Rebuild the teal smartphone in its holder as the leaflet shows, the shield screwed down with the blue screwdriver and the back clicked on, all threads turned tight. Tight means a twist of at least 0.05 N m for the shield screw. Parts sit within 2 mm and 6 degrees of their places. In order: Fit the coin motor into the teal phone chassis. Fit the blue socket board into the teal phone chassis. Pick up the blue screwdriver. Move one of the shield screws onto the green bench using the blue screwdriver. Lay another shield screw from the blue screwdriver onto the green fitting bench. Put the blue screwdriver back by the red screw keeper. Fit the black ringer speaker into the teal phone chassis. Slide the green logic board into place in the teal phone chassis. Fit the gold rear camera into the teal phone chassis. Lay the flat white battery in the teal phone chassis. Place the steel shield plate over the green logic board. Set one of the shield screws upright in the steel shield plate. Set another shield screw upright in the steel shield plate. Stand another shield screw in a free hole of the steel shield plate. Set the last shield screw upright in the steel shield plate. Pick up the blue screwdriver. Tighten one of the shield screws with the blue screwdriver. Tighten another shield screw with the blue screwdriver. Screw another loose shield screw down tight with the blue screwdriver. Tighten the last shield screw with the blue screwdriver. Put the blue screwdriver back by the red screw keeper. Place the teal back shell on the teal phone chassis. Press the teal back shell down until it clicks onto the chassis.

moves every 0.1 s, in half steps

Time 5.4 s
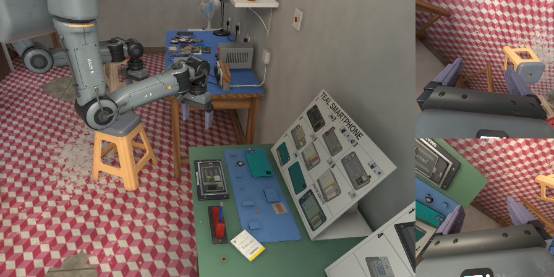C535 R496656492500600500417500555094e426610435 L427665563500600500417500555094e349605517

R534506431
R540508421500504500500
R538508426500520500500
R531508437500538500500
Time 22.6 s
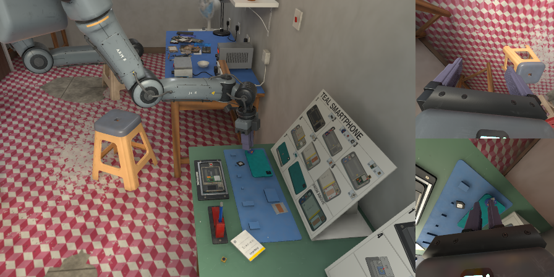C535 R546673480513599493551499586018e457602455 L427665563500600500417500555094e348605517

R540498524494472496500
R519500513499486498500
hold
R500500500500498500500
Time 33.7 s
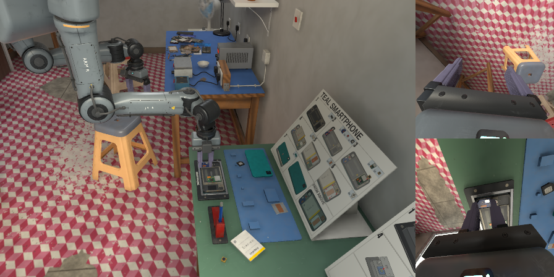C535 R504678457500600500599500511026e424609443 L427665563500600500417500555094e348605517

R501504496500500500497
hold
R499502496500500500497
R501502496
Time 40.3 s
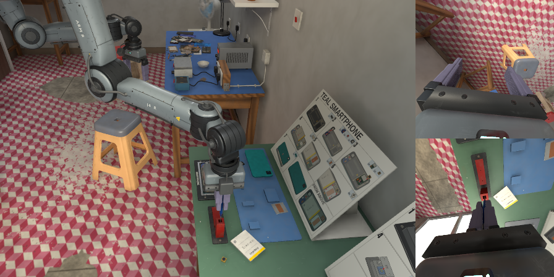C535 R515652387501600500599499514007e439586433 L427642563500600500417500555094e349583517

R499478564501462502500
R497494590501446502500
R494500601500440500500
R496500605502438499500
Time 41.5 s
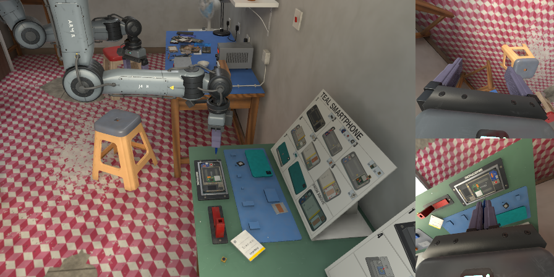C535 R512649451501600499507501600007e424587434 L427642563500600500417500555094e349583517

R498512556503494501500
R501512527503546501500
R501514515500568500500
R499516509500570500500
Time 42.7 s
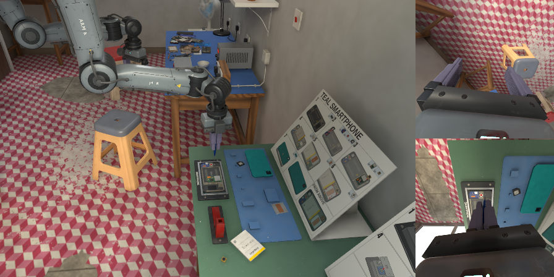C535 R512661460500600501597500523007e429586446 L427642563500600500417500555094e348583517

R500508500498526501500
R502502499500508500500
hold
hold
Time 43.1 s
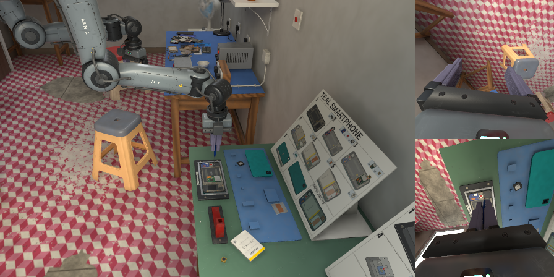C535 R512662460500600500599500511007e430586448 L427642563500600500417500555094e348583517

hold
R500502500
R500506500
R498508501
R498508501
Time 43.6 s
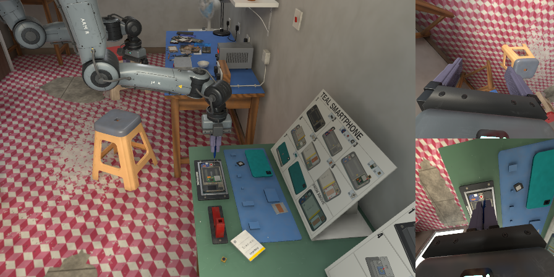C535 R512663460500600500599500511007e430586449 L427642563500600500417500555094e349583517

hold
hold
hold
hold
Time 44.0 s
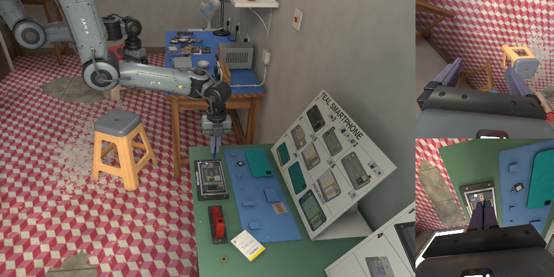C535 R512663460500600500599500511007e430586449 L427642563500600500417500555094e349583517

hold
hold
hold
hold
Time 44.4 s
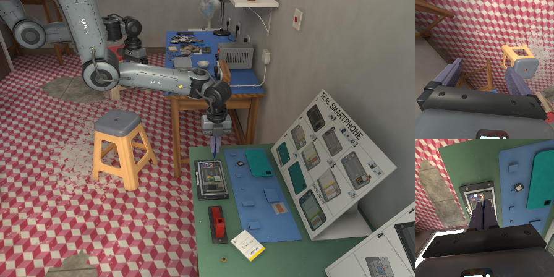C535 R512663460500600500599500511007e430586449 L427642563500600500417500555094e349583517

hold
hold
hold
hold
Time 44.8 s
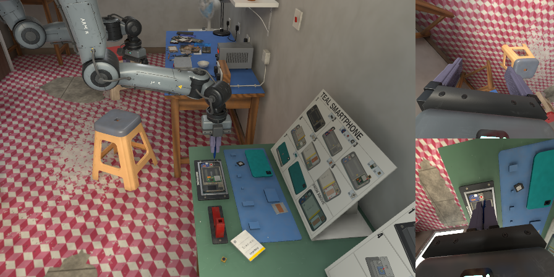C535 R512663460500600500599500511007e430586449 L427642563500600500417500555094e349583517

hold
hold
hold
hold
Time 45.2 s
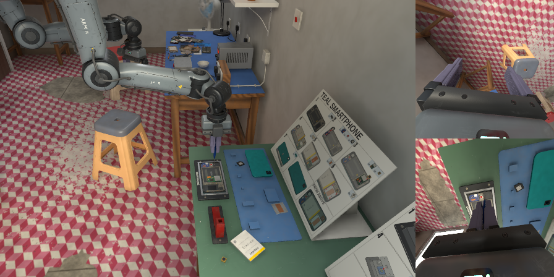C535 R512663460500600500599500511007e430586449 L427642563500600500417500555094e349583517

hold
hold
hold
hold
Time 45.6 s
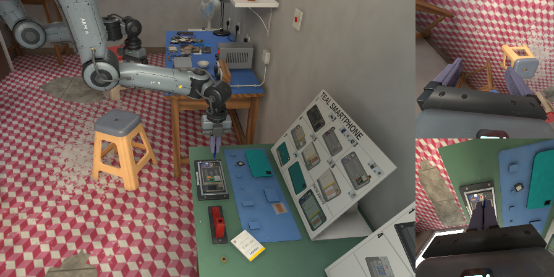C535 R512663460500600500599500511007e430586449 L427642563500600500417500555094e349583517

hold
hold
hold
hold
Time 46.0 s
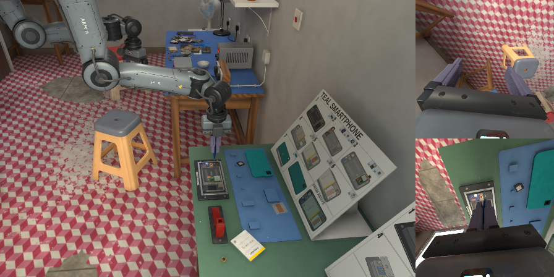C535 R512663460500600500599500511007e430586449 L427642563500600500417500555094e349583517

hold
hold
R500490500
R500480500
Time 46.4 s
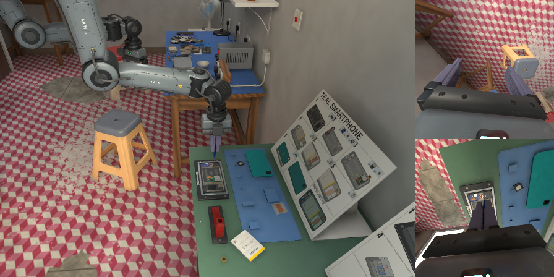C535 R512662460500600500599500511007e430586449 L427642563500600500417500555094e349583517

R502478499
R500480500
R500486500
hold
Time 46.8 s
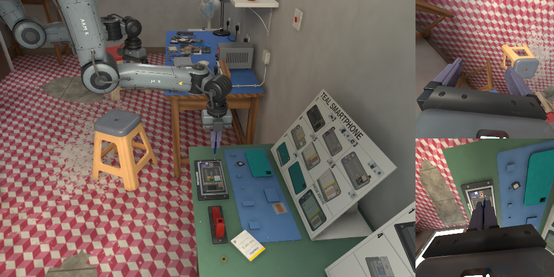C535 R512658460500600500599500511007e430586446 L427642563500600500417500555094e349583517

hold
hold
R494500508500480500500 L501498504505510490460
R490500514500460500500 L502496506510522480460
R484502516500452500500 L499496504509526476460
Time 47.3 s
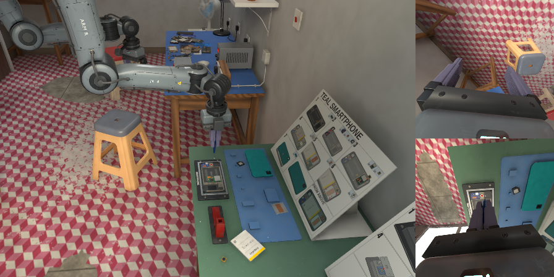C535 R511658462500600500596500526007e429587444 L427642563508600503422504562093e345584515

R487500517500450500500 L504494505509526476460
R487500519500448500500 L506494506511524475460
R489500518502448499500 L504494505511524475460
R487500519502448499500 L503494503511526475500e481506470
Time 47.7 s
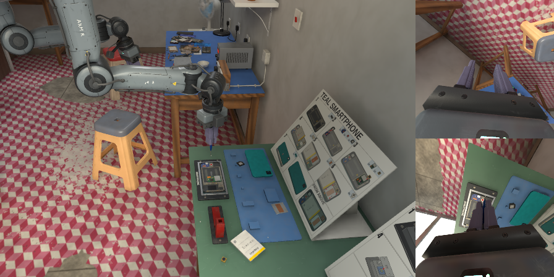C535 R508659466500600500579500562007e426587441 L428641565527596507437512576035e340586508

R487500517500450500500 L506494504511526475500
R487500519500450500500 L504494505511524475500
R489500517500450500500 L503492503509524476500
R487500517500448500500 L503492501509526476500
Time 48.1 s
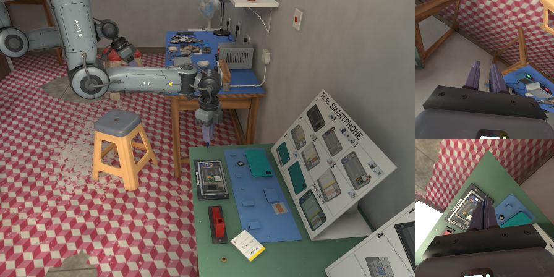C535 R506659470500600500549500587007e424587438 L429639565546589507456516588024e338586501

R487500519500448500500 L503492501511526475500
R487500519500450500500 L503492503511524475500
R487500519500450500500 L503492503511524475500
R489502517500450500500 L503492501509526478500
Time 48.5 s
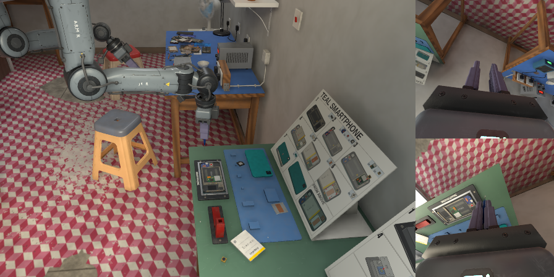C535 R503659474500600500511500599007e423587435 L429637566563578503477515596024e339586500

R491506511500456500500 L501492502509526478500
R494514508502474499500 L501492504511524475500
R496522506 L503492501511524475500
R499516503500498500500 L500490500509526476500
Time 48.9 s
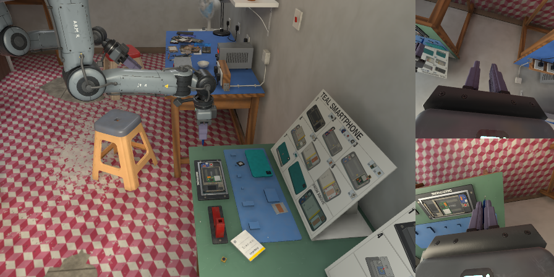C535 R501662476501600500489500599007e422587435 L430636566576565495498509600024e337586505

L501490502509526476500
L500492500509524476500
L499492498509522478500
L500496500506514487500
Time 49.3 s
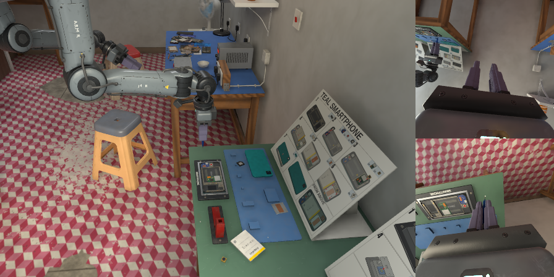C535 R501662476501600500489500599007e423587435 L430633566584551484518501598024e335586514

hold
R500500500 L500500500
hold
hold
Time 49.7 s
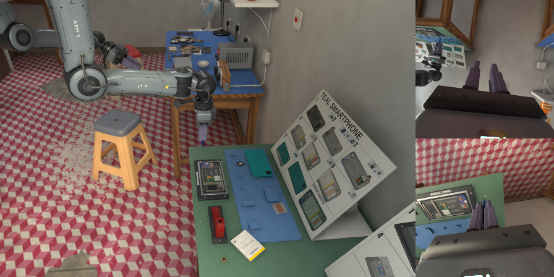C535 R501662476501600500489500599007e423587435 L430633566585550483520500598024e335586515

hold
hold
R500498500e501506496 L500506500e504506499
Re500514494 L500512500e504514499
Re498520494 L502518499e502520499
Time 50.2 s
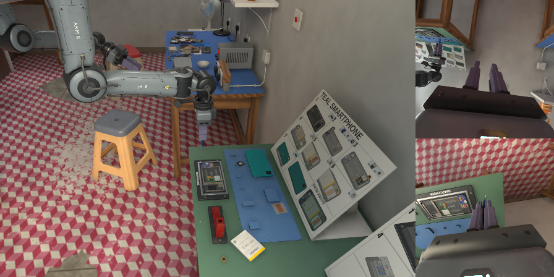C535 R501662476501600500489500599007e423588435 L430635566585550483520500598024e336587515

Re498524494 L500524500e500524500
R500498500e500528494 L500528500e500528500
Re500534494 L500532500e500534500
Re501538491 L500536500e500538500
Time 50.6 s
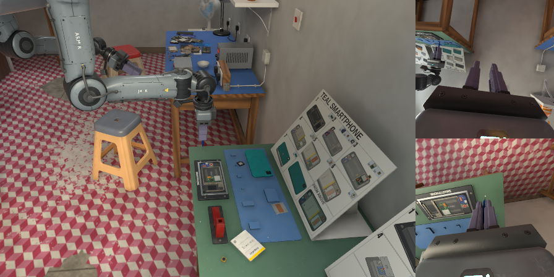C535 R501662476501600500489500599007e422595433 L430641566585550483520500598024e336593515

Re501540491 L500538500e500540500
Re501540491 L500540500e500540500
Re502540493 L500540500e500540500
Re504540494 L500540500e500540500
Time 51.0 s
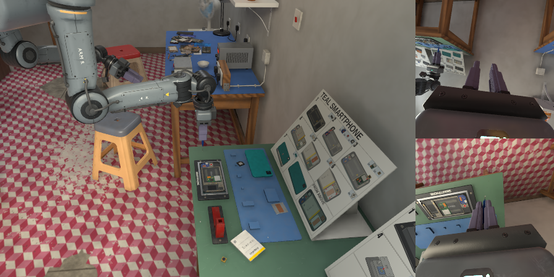C535 R501662476501600500489500599007e422604431 L430650566585550483520500598024e336602515

Re505540496 L500538500e500540500
Re505538496 L500536500e500538500
Re505532496 L500532500e500532500
R500502500e506528498 L500528500e500528500
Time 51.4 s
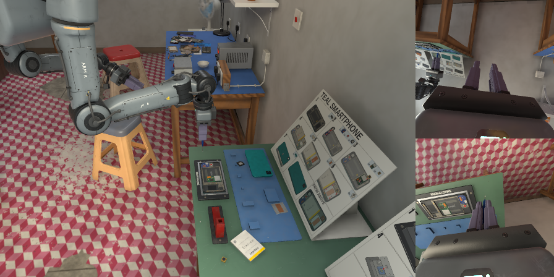C535 R501662476501600500489500599007e423612430 L430658566585550483520500598024e336611515

Re506524498 L500522500e500522500
Re504518499 L500518500e500518500
L500512500e500510500
hold
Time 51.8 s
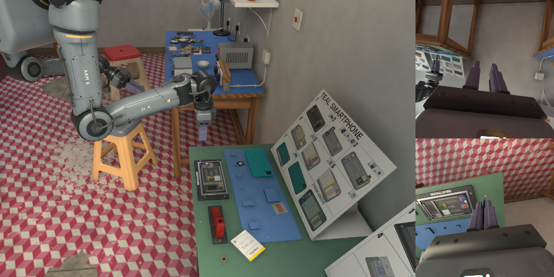C535 R501662476501600500489500599007e424616430 L430662566585550483520500598024e336615515

hold
hold
R501502502
R499500504 B500500498
R500500506 B500500497
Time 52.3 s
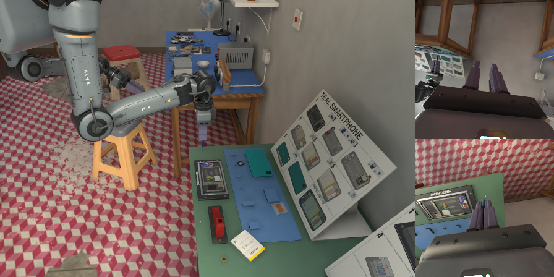C535 R501662476501600500489500599007e424616430 L430662566585550482520500598024e336615515

R500500506500498500500 B500500496
R499500509 B500500494
R498500513500498500500 B500500493
R499500515500496500500 B500500492
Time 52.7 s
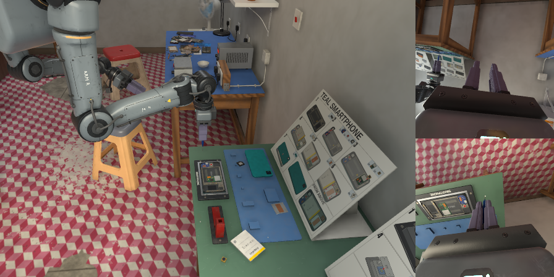C535 R501662476501600500489500599007e424616429 L432662565584550481522500598024e337615516

R497500516500496500500 B500500491
R498502518500496500500 B500500490
R498502520500496500500 B500500489
R497500522500494500500 B500500488
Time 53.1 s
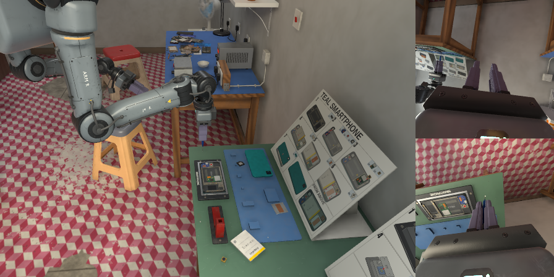C535 R501662476501600500489500599007e425616428 L435662563584550478525500597024e338615517

R496498525500494500500 B500500487
R496500527500494500500 B500500486
R497500528501494502500 B500500484
R496500531501494502500 B500500483
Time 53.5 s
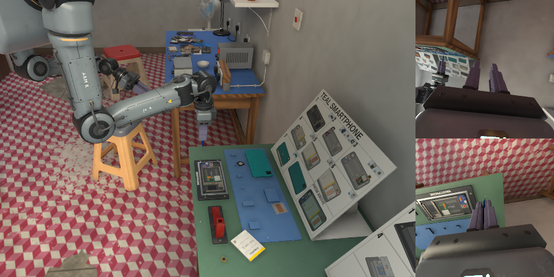C535 R501662476500600500489500599007e426616428 L440662560583550474530500595024e341615518

R496500531500494500500 B500500483
R496500533500492500500 B500500482
R495500534500492500500 B500500481
R495500535500492500500 B500500480
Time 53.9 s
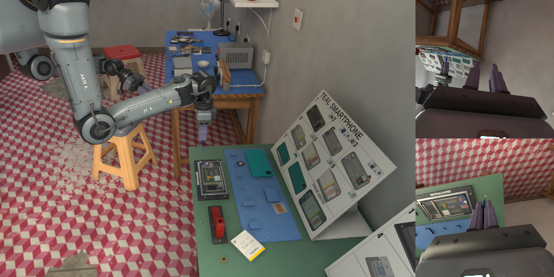C535 R501662476500600500489500599007e426616426 L445662556581550470535500594024e344615520

R496500537500492500500 B500500480
R494500538502492499500 B500500479
R495500540502492499500 B500500479
R495500540500492500500 B500500478
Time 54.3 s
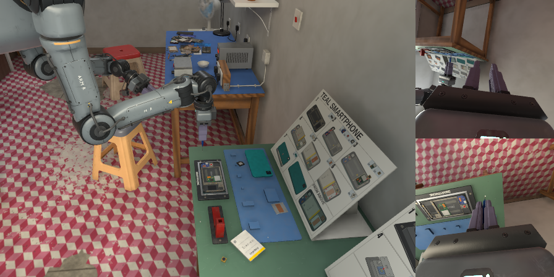C535 R501662477500600500489500599007e426616426 L451662550579550464541500591024e348615521

R495498542500490500500 B500500477
R495498542500490500500 B500500477
R493500542500490500500 B500500477
R491502543500490500500 B500500476
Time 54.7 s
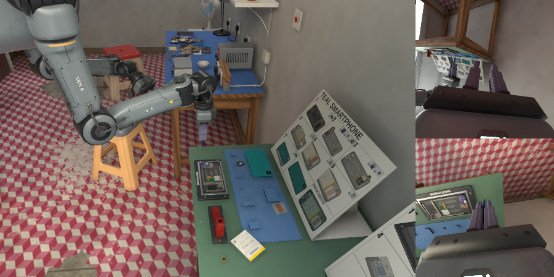C535 R501662476500600500489500599007e427615425 L458662544576550459548500588024e352615523

R493500542500490500500 B500500476
R494500544500490500500 B500500476
R494500544500492500500 B500500476
R494500544500492500500 B500500475
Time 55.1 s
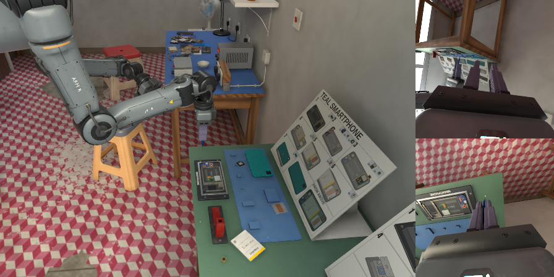C535 R501662476500600500490500599007e428615424 L464662538573550453554500584024e357615524

R494498544502490499500 B500500475
R494498544502490499500 B500500476
R493500542500490500500 L500500500 B500500476
R493500542500490500500 B500500476
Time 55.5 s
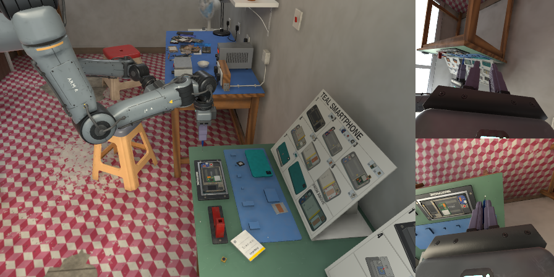C535 R501662476501600500489500599007e427614424 L469662530569550448560500580024e362615525

R493500542500490500500 B500500477
R493500542500490500500 B500500477
R495500542500492500500 B500500477
R495500540500492500500 B500500477
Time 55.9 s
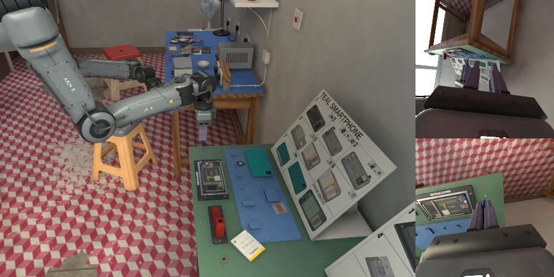C535 R501662476501600500490500599007e427613424 L474662523565550443566500575024e366615525

R495500540500490500500 B500500478
R494500538500492500500 B500500479
R494498538500492500500 B500500479
R496500537500492500500 B500500480
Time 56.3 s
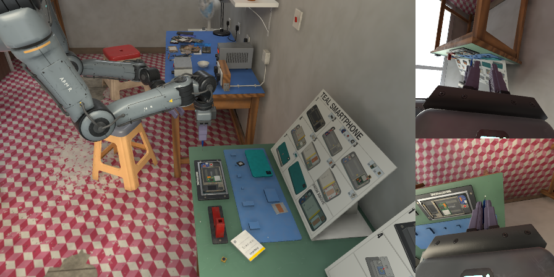C535 R501662476500600500489500599007e427611424 L478662516561550439571500571024e371615526

R495500535500492500500 B500500481
R496500533500492500500 B500500482
R496500531501492502500 B500500482
R496500531502494499500 B500500483
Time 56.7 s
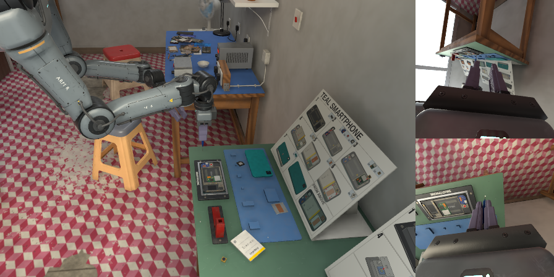C535 R501662476500600500489500599007e427610424 L481662510558550435575500566024e374615525

R495498529502494499500 B500500484
R496500525500494500500 B500500485
R498500524500494500500 B500500486
R498500524500496500500 B500500487
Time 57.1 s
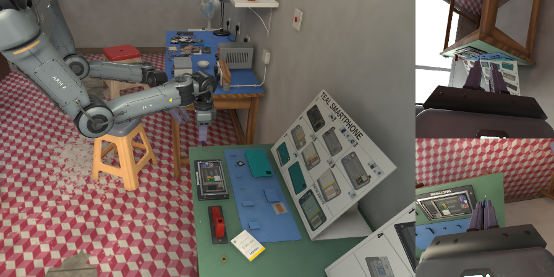C535 R501662476500600500489500599007e426609425 L483662505555550433578500563024e377615525

R497500522500496500500 B500500488
R498500520500496500500 B500500489
R498500518500496500500 B500500491
R497500516500496500500 B500500492
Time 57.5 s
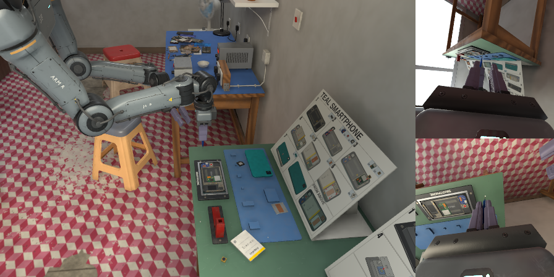C535 R501662476500600500489500599007e426608425 L484662501552550431580500560024e380615525

R498500513 B500500493
R499500509500498500500 B500500494
R498498507500498500500 B500500495
R500500506 B500500496
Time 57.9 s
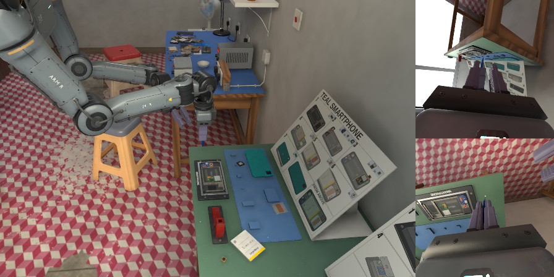C535 R501662476500600500490500599007e426608425 L485662499551550430581500559024e381615525

R499500504
hold
hold
R500500500
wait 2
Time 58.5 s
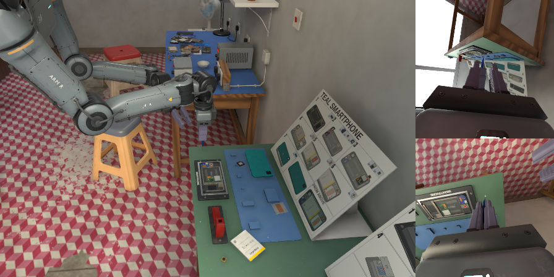C535 R501662476500600500490500599007e426607425 L485662499551550430581500559024e381615525

L510510486500500500494
L522520471
L527524461
L527528461
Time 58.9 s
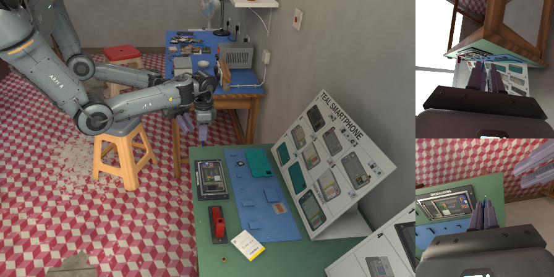C535 R501662476500600500490500599007e426607425 L490667492551550430581500559018e384614523

L527528461
L529528461
L529528461
L527528461
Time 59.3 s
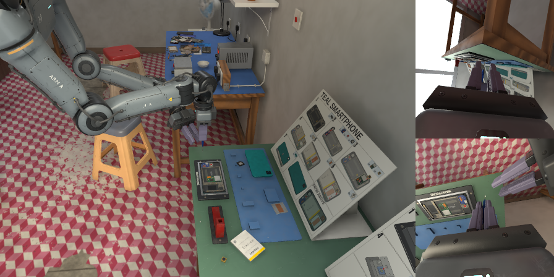C535 R501662476500600500490500599007e426607425 L496673484551550430581500559018e391612521

L524524466
L521520474
L512512485
hold
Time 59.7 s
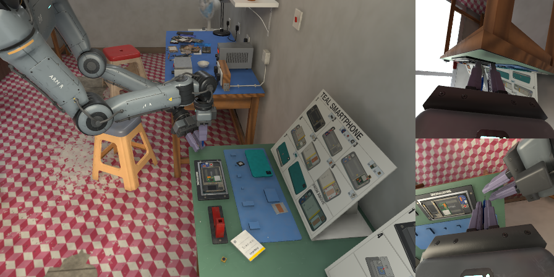C535 R501662476500600500490500599007e426607425 L500677479551550430581500559018e397610520

hold
hold
hold
L502502495500500500494
L508506491
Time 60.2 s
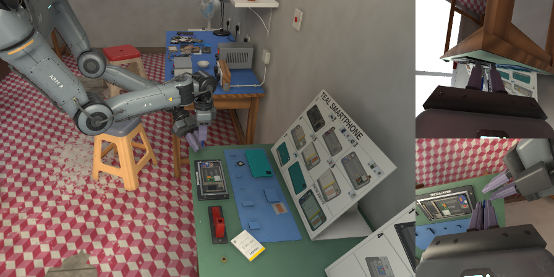C535 R501662476500600500490500599007e426607425 L500677478551550430581500559018e397610520

L511508488
L509506490
L504504494
hold
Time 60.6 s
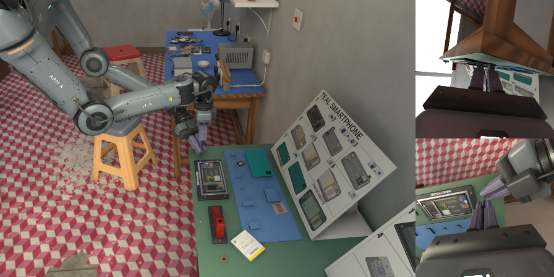C535 R501662476500600500490500599007e426607425 L501678476551550430581500559012e400609520

hold
hold
L501500502
L503500501500500500497
hold
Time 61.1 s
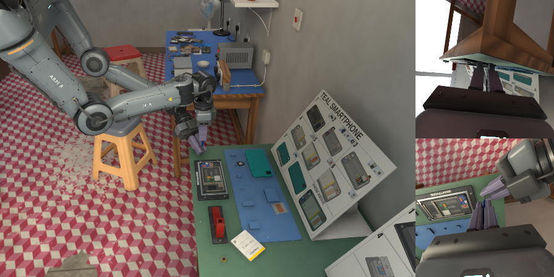C535 R501662476500600500490500599007e426607425 L502678477551550430581500559012e400609520

hold
hold
hold
L500500500500500500497
